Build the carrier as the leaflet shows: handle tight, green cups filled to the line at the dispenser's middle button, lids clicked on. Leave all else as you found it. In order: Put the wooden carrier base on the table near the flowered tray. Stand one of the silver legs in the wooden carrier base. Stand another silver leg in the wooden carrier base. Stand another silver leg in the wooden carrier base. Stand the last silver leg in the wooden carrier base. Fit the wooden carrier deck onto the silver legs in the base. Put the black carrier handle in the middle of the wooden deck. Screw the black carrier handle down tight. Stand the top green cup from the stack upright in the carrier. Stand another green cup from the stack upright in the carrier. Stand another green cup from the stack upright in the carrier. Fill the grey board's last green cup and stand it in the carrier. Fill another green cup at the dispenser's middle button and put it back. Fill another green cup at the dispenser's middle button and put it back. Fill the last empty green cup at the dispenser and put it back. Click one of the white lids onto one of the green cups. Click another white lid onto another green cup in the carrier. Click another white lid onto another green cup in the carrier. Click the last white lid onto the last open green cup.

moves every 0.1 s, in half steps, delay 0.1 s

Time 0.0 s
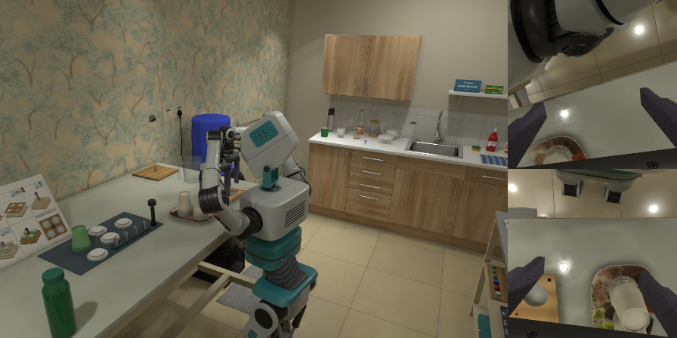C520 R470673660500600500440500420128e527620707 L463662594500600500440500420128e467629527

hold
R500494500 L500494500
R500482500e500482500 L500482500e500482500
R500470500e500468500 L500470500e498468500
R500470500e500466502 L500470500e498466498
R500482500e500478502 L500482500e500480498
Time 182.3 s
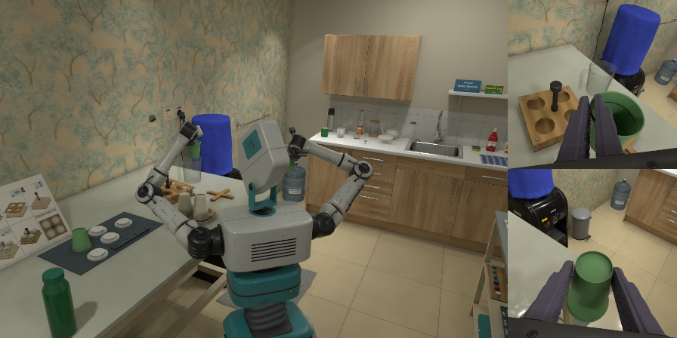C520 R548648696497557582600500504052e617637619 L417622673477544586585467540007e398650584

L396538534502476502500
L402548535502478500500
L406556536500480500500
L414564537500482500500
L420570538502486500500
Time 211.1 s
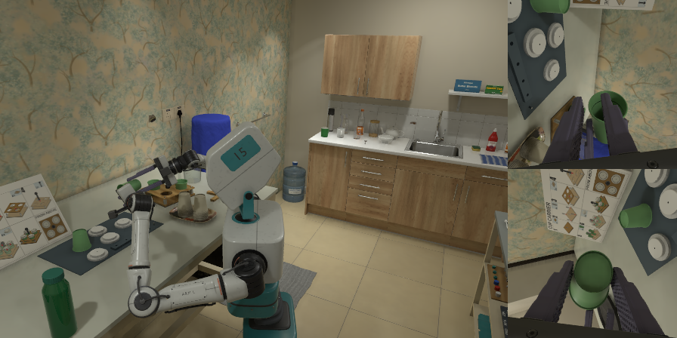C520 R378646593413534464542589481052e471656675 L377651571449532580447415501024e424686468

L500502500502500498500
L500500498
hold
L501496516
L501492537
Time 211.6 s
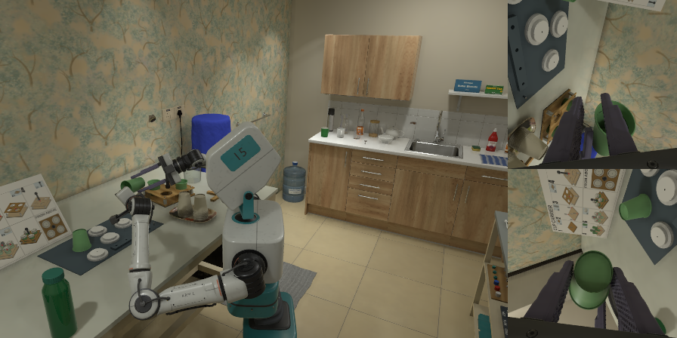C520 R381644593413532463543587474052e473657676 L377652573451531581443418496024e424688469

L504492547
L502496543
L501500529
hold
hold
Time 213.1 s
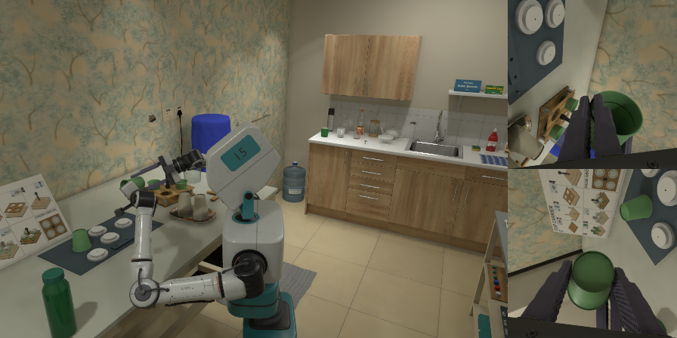C520 R380644593412532464542587474056e473657676 L378651583451531581443418497006e422685477

R500502498500498498508
R500502498500498498500
R500502498500500500508
hold
hold
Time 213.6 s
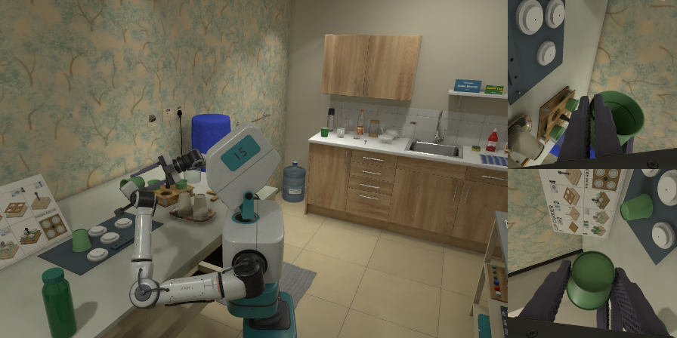C520 R380644593412532464542587474058e473657676 L378651583451531581443418497006e422685477

R500502500500498498518
hold
hold
R500500500
R508498503 L501500496
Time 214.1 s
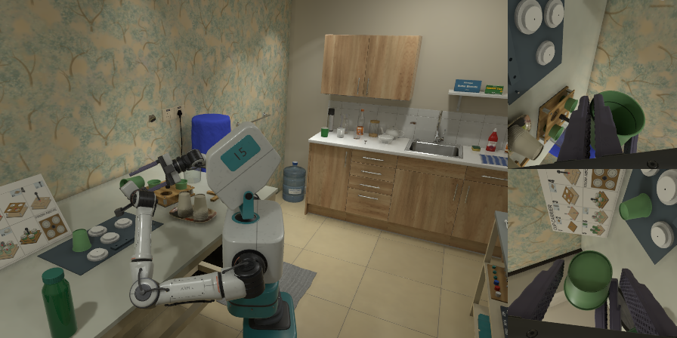C520 R380644593413532463543587474076e473657676 L378651583451531581443418497006e422685477

R526490511 L499496482
R541486518504500501500 L501492462498500502500
R541492520513498504500 L505490440492500511500
R520510512527496507500 L508488424482498519500
R476538496545494512500 L509484404473496528500
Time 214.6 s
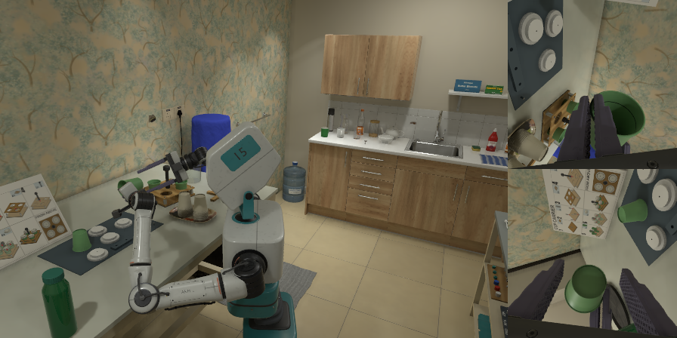C520 R388643597412533465541589481076e478658678 L378649573449531580448415500006e423685472

R438562485560492515500 L511482392466496532500
R423572478567490514500e446480472 L513482386463496534500
R423572478567490512500 L515482387461496534500
R426570480567488512500 L515480387460498531500
R424572480567486510500 L515480387458498529500
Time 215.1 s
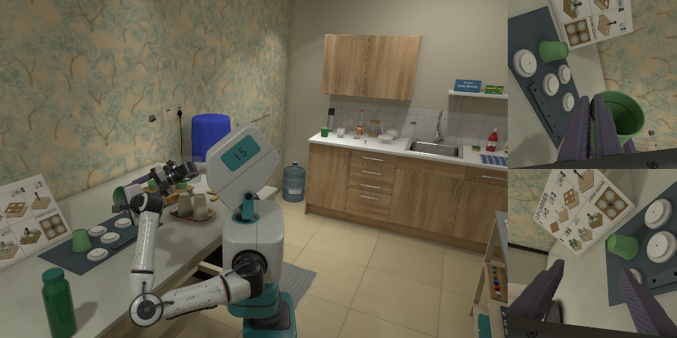C520 R371660592411539477529588537076e467655672 L382645543435537566476407528006e429677452

R422572480568486508500 L515482387457498527500
R425572478568486506500e439484446 L515482385457498527500
R425572478568486504500e440482440 L515480385457498527500
R424570480569484502500e441486434 L515480385455498524500
R424572480567484500500 L515480387453498522500
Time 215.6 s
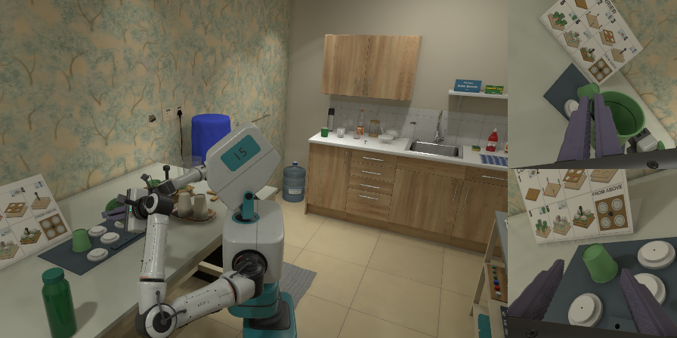C520 R351680586411544492516548586076e450652659 L386639512423541549498423563006e441671434

R428568481564484497500 L515482387454500520500
R440556483555486498500 L517480385452500518500
R455542488541490497500 L516482389454498516500
R476520496520494500500 L515482407461500513500
L511486431470500509500
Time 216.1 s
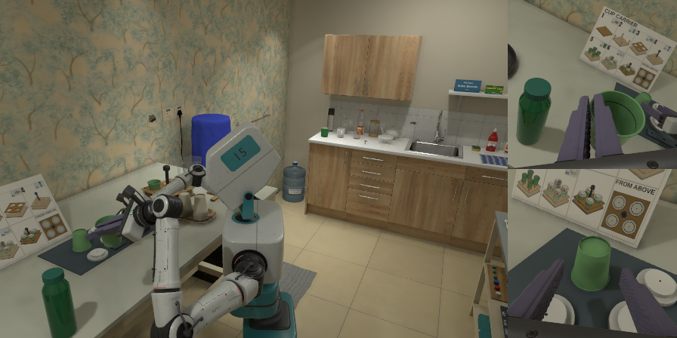C520 R335695582412548504505500600076e437652642 L390634481415544530509457590006e455667422

R500500502500500500500 L504494464483498505500
L500498490494498501500
hold
hold
hold
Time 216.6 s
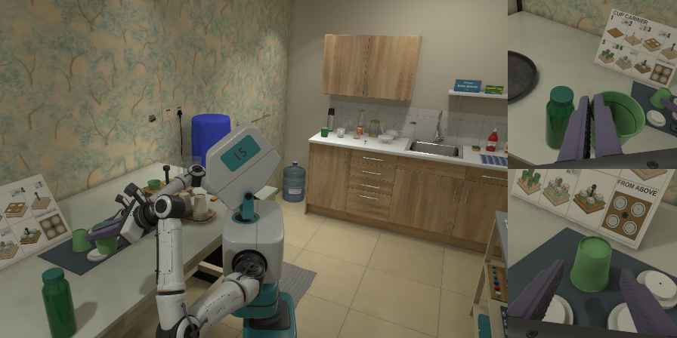C520 R334695582412548504504499600076e436652641 L391633474414545525510467594006e458666420

R482506501500500500497e496500491
R461512503500500500496e489506482
R453516502e484516479
R453516502498500502500e484516479
R455514502
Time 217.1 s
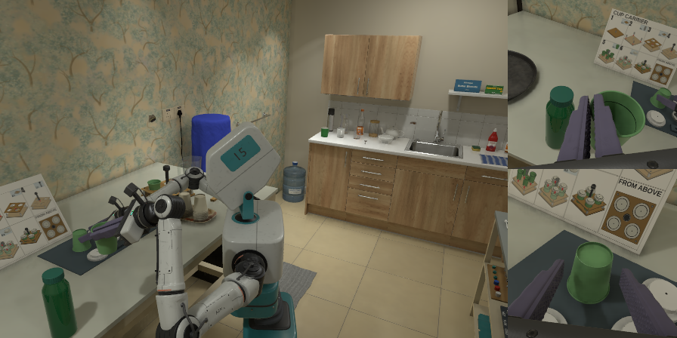C520 R326697583412548504504499600072e434653637 L391633474414545525510467594006e458667420

R461512503500500502497
R476506500
R492502501500500500497
hold
R502498500500500502497
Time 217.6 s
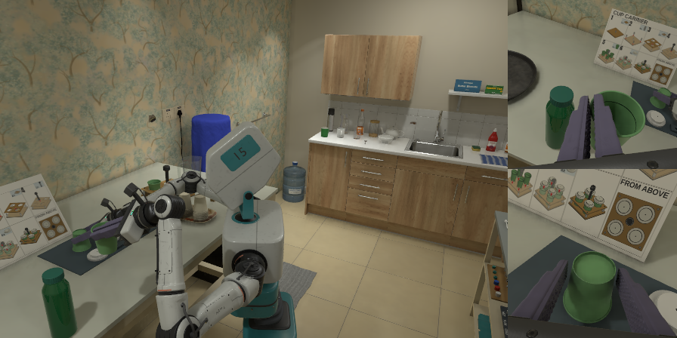C520 R319700583412547504504500600066e431656633 L391633474414545525510467594006e458666420

hold
R500502500500500500497
hold
R500500500500500500497
hold
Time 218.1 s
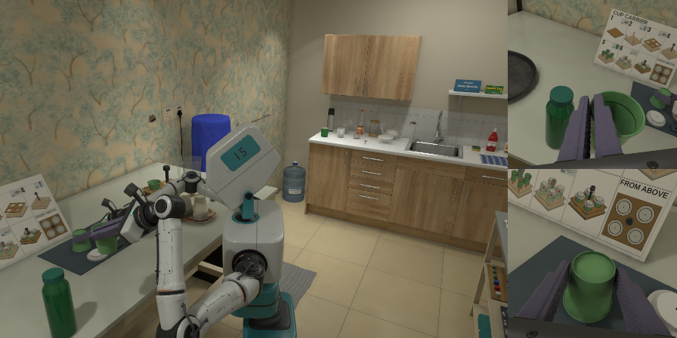C520 R320700583412547504504500600059e431656634 L391633474414545525510467594006e458666420

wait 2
R500498500500500500497
R500494500500500500496
R500488500500500500508
R500480500500502500508
R500474500
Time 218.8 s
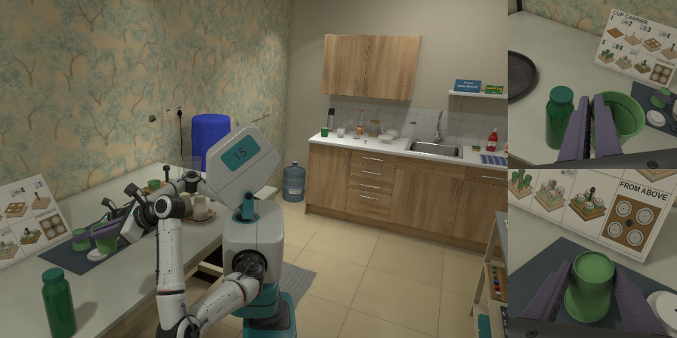C520 R320698583412547504504500600056e431656634 L391633474414545525510467594006e458666420

R500468500500500500508
R500468500
R500480500
hold
hold
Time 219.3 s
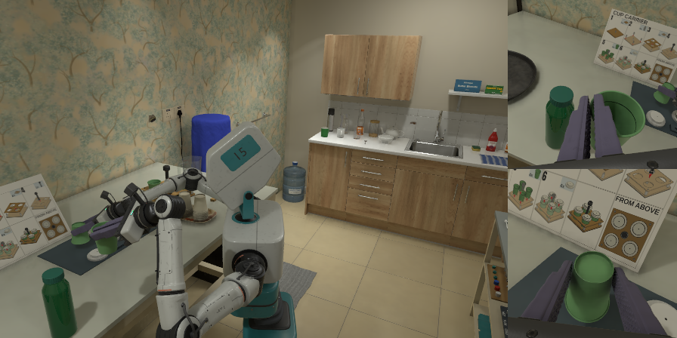C520 R320691583412547504505500600055e432653633 L391633475414545525510467594006e458666420

R500500500500500500508
hold
R500500500
hold
R500500500500500500508
hold
R504498503 L499498504
R519484516500502500500 L489490526
R539468531500504500500 L480482551
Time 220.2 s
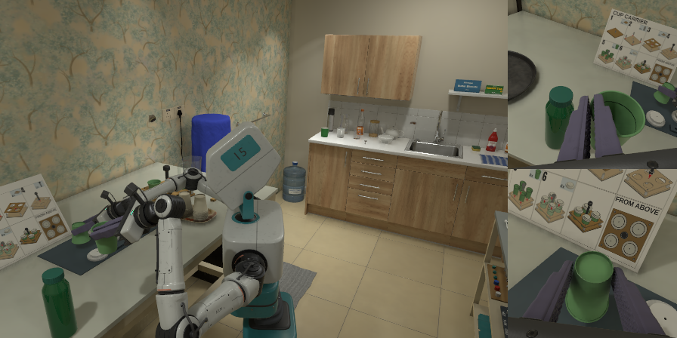C520 R320691584412547505505500600053e432653633 L391632475414545525510467594006e458666420

R555456545500506502508e536466547 L472474576
R566450551500508502500 L468468588500500502500
R570446553500510500500 L467466592
R572444554502510500500 L465466591
R572444554502508502500 L465468589
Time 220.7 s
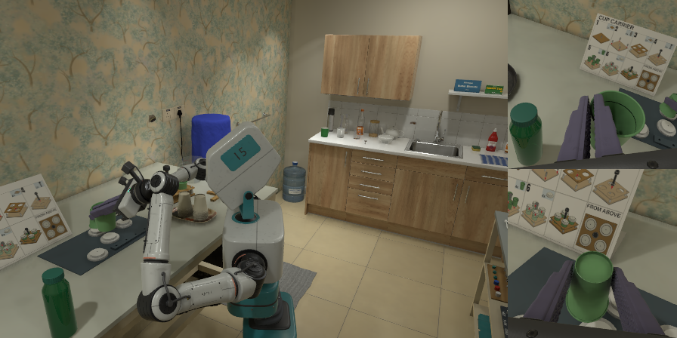C520 R337677596411545510512500599052e442645646 L382625497414545524510467594006e444656434

R570446553500508502500 L466468587
R569444555500510500500e556480541 L472472576
R570444553502510500500e556480537 L477478559
R572444552502510500500e554488536 L488488530
R572444554502510502500e554494536
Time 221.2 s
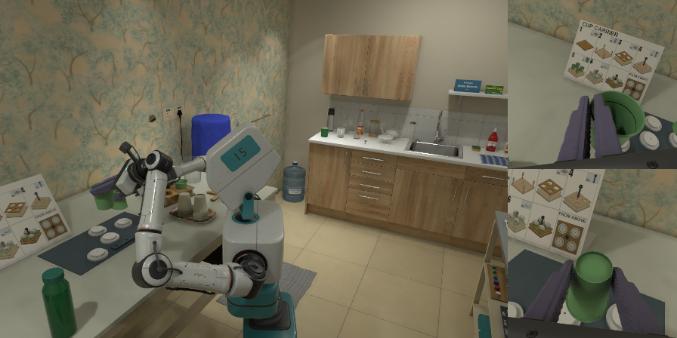C520 R356662610411543517519500598052e457641659 L375617517414545524510467594006e436646452

R570444553502508502500e555496534 L500500498
R568446551500508500500
R559454545500508500500 L500500500
R544464537500508500500
R525480521
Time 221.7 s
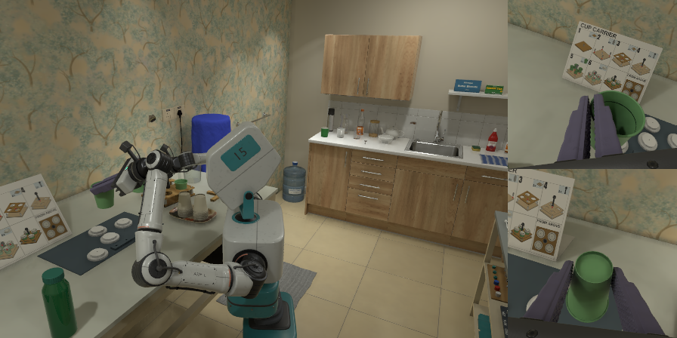C520 R374648623412541523526500597052e471641668 L375617517414544525510467594006e435645453

hold
hold
hold
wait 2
B500500498
B500500493
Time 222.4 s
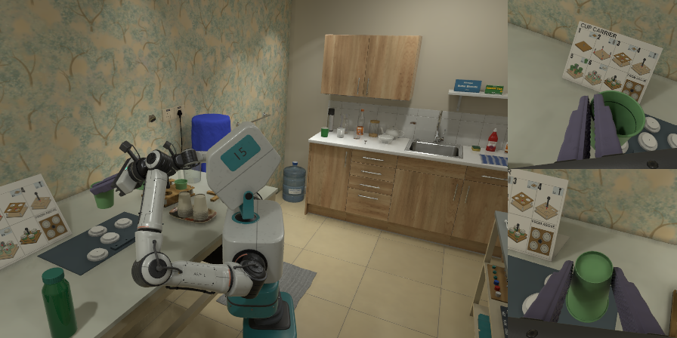C520 R376647625412541525528500596052e473641669 L375617517414544525510467594006e435645453

B500500485
B499500476
R502500502 L500500502 B499500468
B499500460
L500500502 B499500453
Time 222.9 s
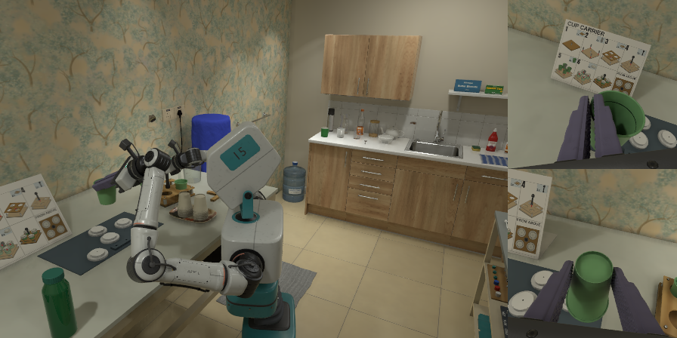C520 R382647634414541531534500594052e482641672 L373617527416544531517467593006e429645458

L500500502 B498500447
R502500502 B498500441
L502498502 B498500436
B498500431
B498500426
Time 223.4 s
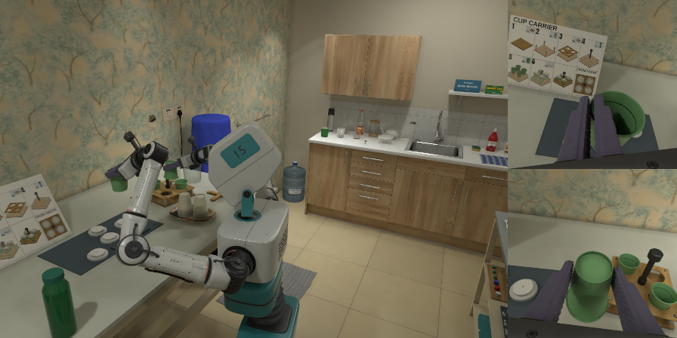C520 R405647660423541548553500585052e511641675 L373617556424544548536467587006e414645478

B498500423
B498501421
B498501419
B498500418
R502500500 B498500418
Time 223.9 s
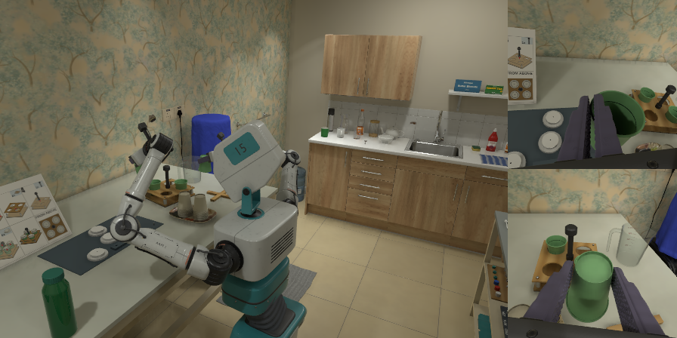C520 R444647686440541568575500566052e550641670 L384617596441544568560467573006e400645509

L502500502 B498500418
B498500420
B498500423
B498500426
B498500430
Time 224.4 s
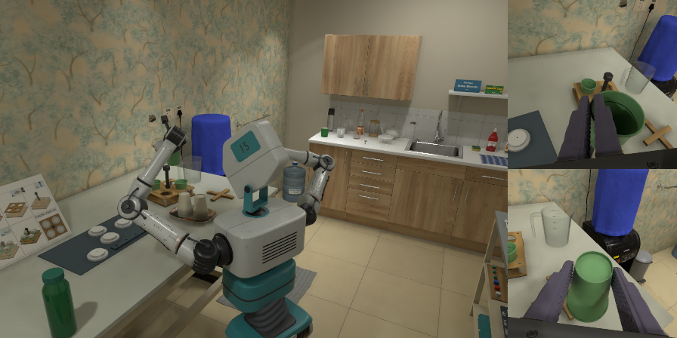C520 R491647700464541583592500540052e587641653 L407617633464544582579467552006e395645545

R498500500 L500500498 B498500434
B498500440
L498500498 B499500446
B499500453
B499500459
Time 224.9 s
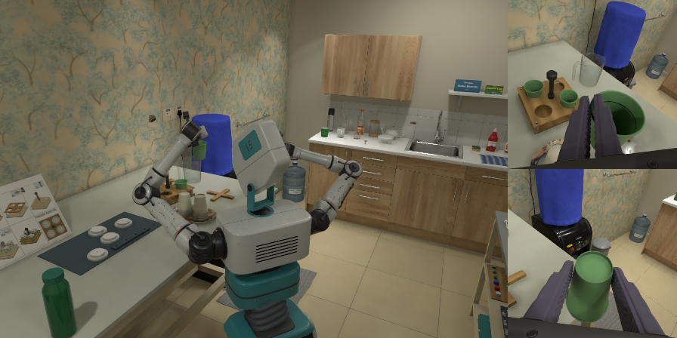C520 R530647700485541590599500517052e612641631 L432617656485544588589467531006e400645573

R498500500 L498500500 B499500467
B499500475
B500500483
R496500501 L496500499 B500500491
hold
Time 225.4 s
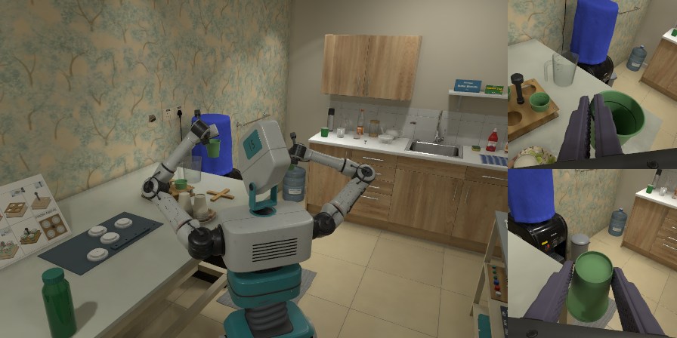C520 R548647697495541591600500505052e621641619 L446617664496544590592467521006e404645586

hold
L500500498
hold
hold
hold
L476520510500498500500
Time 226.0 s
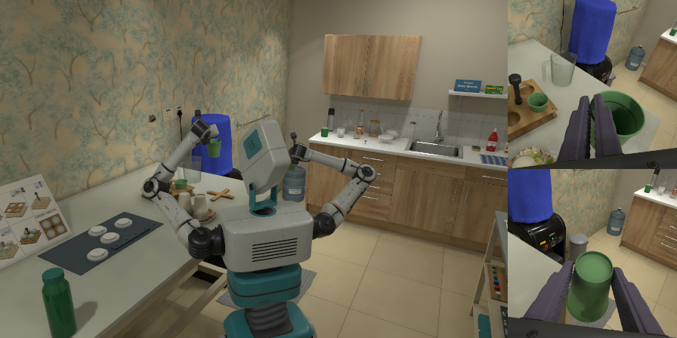C520 R548647697496541591600500504052e621641619 L446617664496544590592467520006e404645586

L449540521500494500500
L429556532500492500500
L421564534500490500500
L416566536500490500500
L416566536500490500500
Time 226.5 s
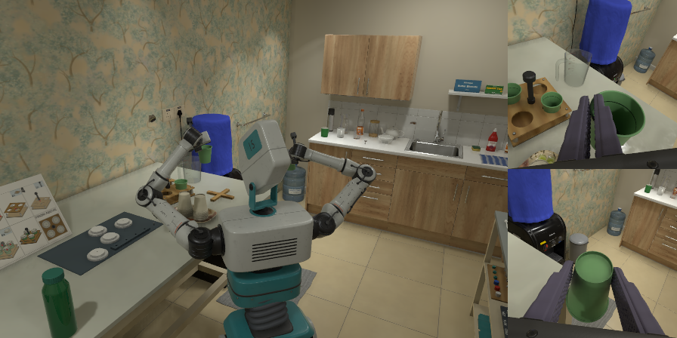C520 R548647697496541591600500504052e621641619 L432628671491544589591467525006e396655583

L416568536500490500500
L416568536500490500500
L418566536500490500500
L419566534500488500500
L417566534500488502500
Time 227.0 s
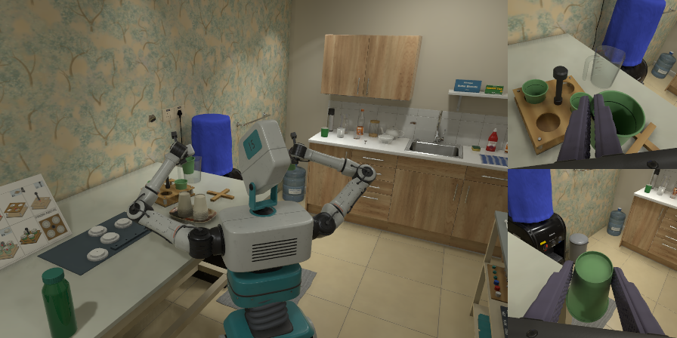C520 R548647697496541591600500504052e621641619 L409647681483545588588467534006e389669577

L416566536500490502500
L416566536500490500500
L419566534502490500500
L429566532502492500500
L442566530500492500500
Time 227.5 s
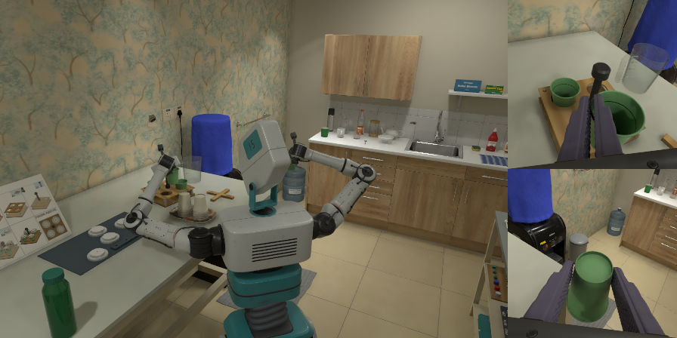C520 R548647697496541591600500504052e621641619 L386665690474545586585467542006e386678573

L465560524
L489550518
L501530508
hold
hold
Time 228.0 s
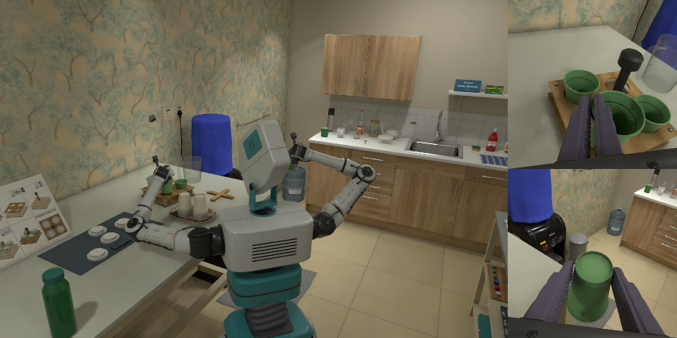C520 R548647697496541591600500504052e621641619 L378679696471545585583467545006e387684573

hold
L493506515500500502500
L487516526497500504500
L490528521497500504500
L497536508
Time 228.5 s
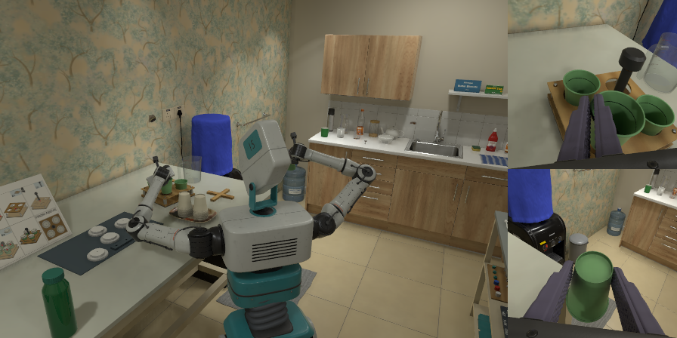C520 R548647697496541591600500504052e621641619 L377681699471545584583469545006e388684575

L500540502
L500538500
L500530500
L500520500500500500518
hold
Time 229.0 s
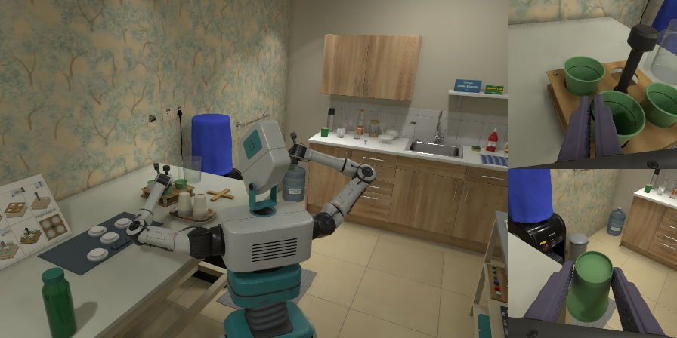C520 R548647697496541591600500504052e621641619 L376691700470545584584470546006e388688574

hold
hold
hold
hold
R468490488496500520500 L499482492
R431480477492500541500 L501464482
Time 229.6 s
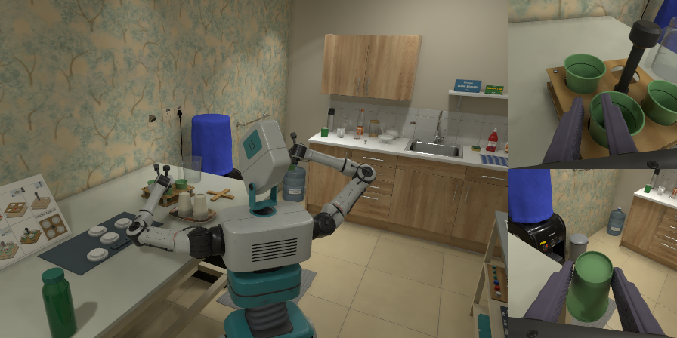C520 R548647697496541591600500504052e621641619 L376692700470545584584470546024e388689574

R406472469488500555500 L515452472504498491500
R395468465483498562500e461472513 L536448468508496479500e489484484
R389466462480498564500e457470513 L561444464512496466500
R389462460478500563500e454474516 L579440459516494456500
R389466460472500562500e452478518 L589440457517492452500
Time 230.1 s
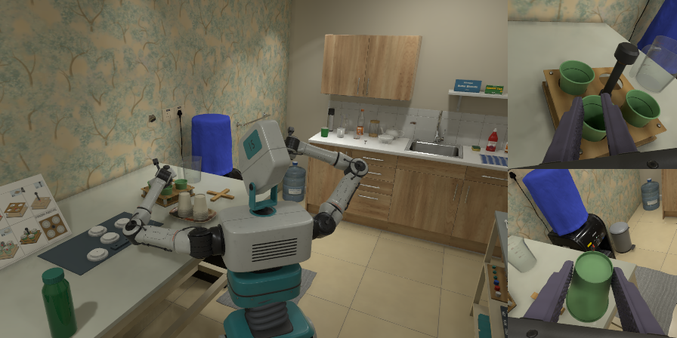C520 R524639689474545585587549501052e611634623 L384679693475544586577455545024e385685570

R391466460470500562500 L589442457515492450500
R391466460467500559500 L589440457514494448500
R391464460465500557500 L591440456512494447500
R391464460461500556500e443486514 L589440455509494449500
R393466460460500554500e443486510 L591438458509496449500
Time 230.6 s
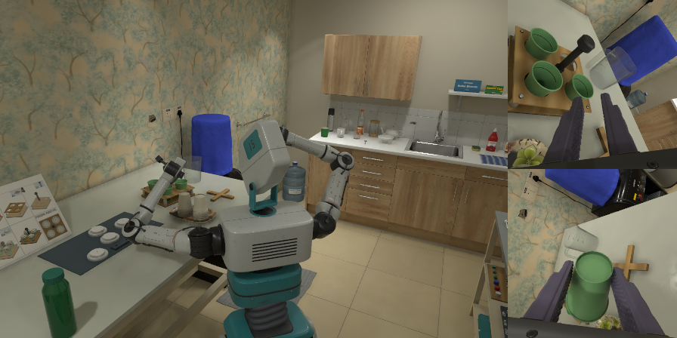C520 R494630678449547572548585479052e597629628 L408663680489540591543420541024e385684570

R409470465463500544500 L591438458508496447500
R428476473472500533500 L589440455506496446500
R460486485482500519500 L589440455503496448500
L591438456503496448500
R500498500500500502500 L591438456501498447500
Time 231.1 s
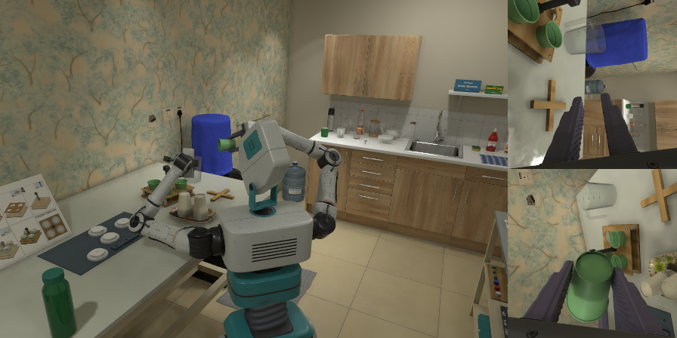C520 R472623670433545559516586452052e584626630 L432646668503536593498407536024e390680579

L587440457501498449500
R500502500 L574450463500498455500
L560460470499500463500
L533476484498500479500
L511492494499500494500
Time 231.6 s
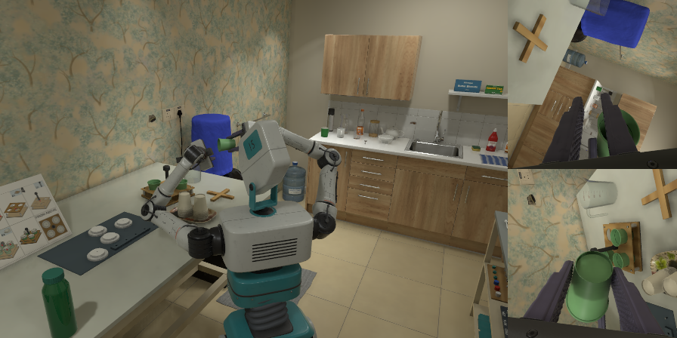C520 R472623670432544559515586452052e584627631 L454631657516531594457417535024e399672591

hold
hold
L515496519
L528492536
L532494538
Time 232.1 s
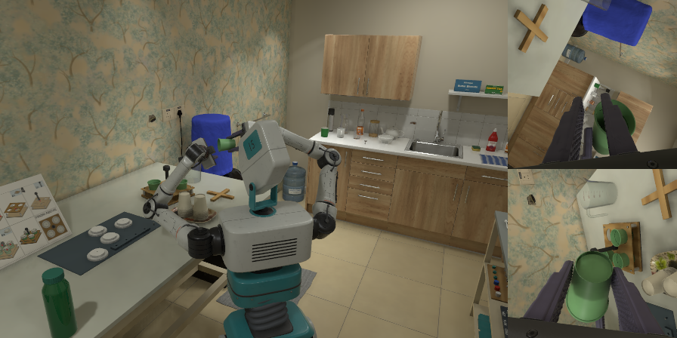C520 R472623670432544559515586452052e584627631 L456630657517531594455418535024e401670592

L527498529
L515498517
hold
hold
L500500500500500498476
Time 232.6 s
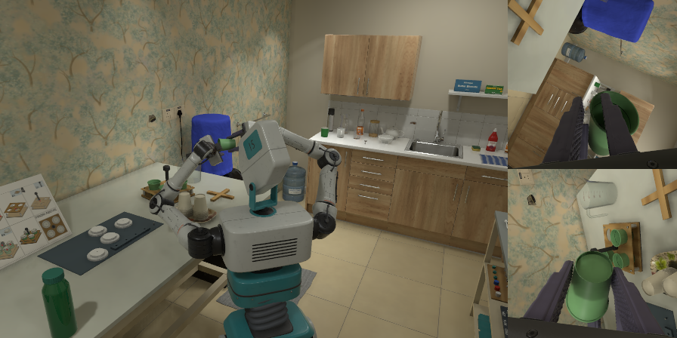C520 R472623670432544559515586452052e584627631 L462629664517531594455418535024e406668596

hold
hold
hold
hold
R500500500500500500508
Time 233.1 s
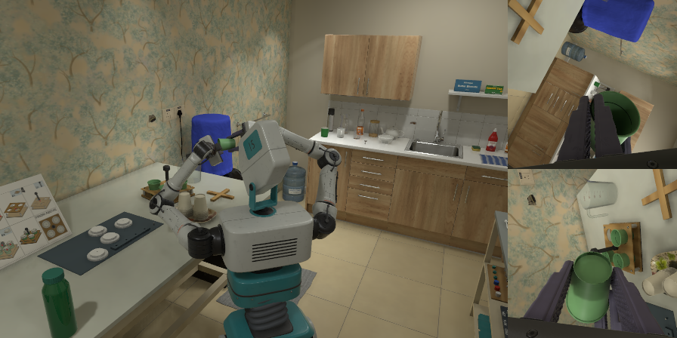C520 R472622670432544559515587452052e584627631 L462629664517531593455418536006e406669596

R500502500500500500508
R500502500500500500508
R500502498498500500508 L500498500
R500504498498500498508 L500498500502500500500
hold
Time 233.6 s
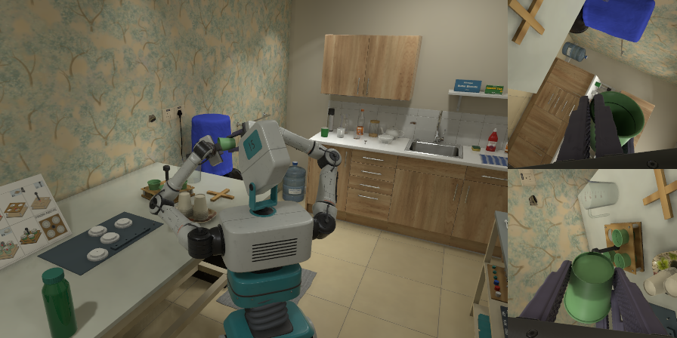C520 R472622670432544559514587452057e585627631 L462629664517531593455418536007e406669596

R498504500500498498508
hold
hold
R500504498
R500504498498500498508
hold
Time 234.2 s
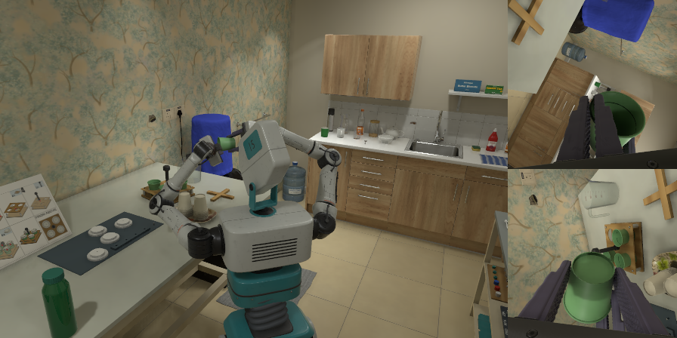C520 R472622670432544559514587453058e585627631 L462629664517531593455418536007e406669596

hold
R500500500500500500500
hold
hold
hold
R500500500
hold
hold
hold
R500500500500500500518
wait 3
